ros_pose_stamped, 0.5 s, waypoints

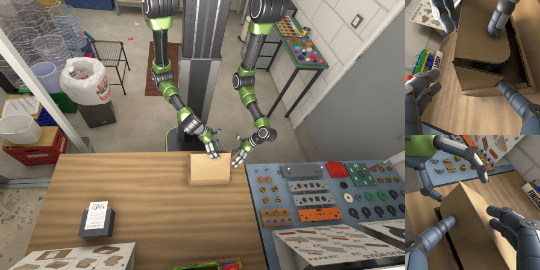R 459 36 962, 58 50 -64, 81 -46 37, 51, tips 0 -36 145, 12 30 146, -12 34 147. L 491 113 923, 46 -73 -51, -69 7 -72, 89, tips 0 49 146, 12 -58 147, -12 -57 148. Base. Camera 921 -222 1853, -54 18 -82, 14 98 12
right_pose: {position: {x: 0.4594, y: 0.0362, z: 0.9620}, orientation: {x: -0.743, y: -0.519, z: -0.420, w: 0.041}}
right_gripper: {position: 0.0505}
right_thumb: {thumb_x: 0.0000, thumb_y: -0.0358, thumb_z: 0.1451}
right_index: {index_x: 0.0115, index_y: 0.0300, index_z: 0.1464}
right_middle: {middle_x: -0.0115, middle_y: 0.0336, middle_z: 0.1471}
left_pose: {position: {x: 0.4912, y: 0.1133, z: 0.9231}, orientation: {x: 0.472, y: -0.730, z: 0.495, w: 0.004}}
left_gripper: {position: 0.0895}
left_thumb: {thumb_x: 0.0000, thumb_y: 0.0491, thumb_z: 0.1456}
left_index: {index_x: 0.0115, index_y: -0.0579, index_z: 0.1468}
left_middle: {middle_x: -0.0115, middle_y: -0.0570, middle_z: 0.1477}
base: {forward: 0.0000, left: 0.0000, turn_left: 0.000}

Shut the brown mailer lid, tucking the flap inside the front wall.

right_pose: {position: {x: 0.4594, y: 0.0364, z: 0.9612}, orientation: {x: -0.744, y: -0.519, z: -0.420, w: 0.041}}
right_gripper: {position: 0.0487}
right_thumb: {thumb_x: 0.0000, thumb_y: -0.0355, thumb_z: 0.1452}
right_middle: {middle_x: -0.0115, middle_y: 0.0298, middle_z: 0.1464}
left_pose: {position: {x: 0.4912, y: 0.1137, z: 0.9135}, orientation: {x: 0.469, y: -0.730, z: 0.497, w: 0.000}}
left_gripper: {position: 0.0909}
left_thumb: {thumb_x: 0.0000, thumb_y: 0.0513, thumb_z: 0.1455}
left_index: {index_x: 0.0115, index_y: -0.0575, index_z: 0.1469}
left_middle: {middle_x: -0.0115, middle_y: -0.0566, middle_z: 0.1478}
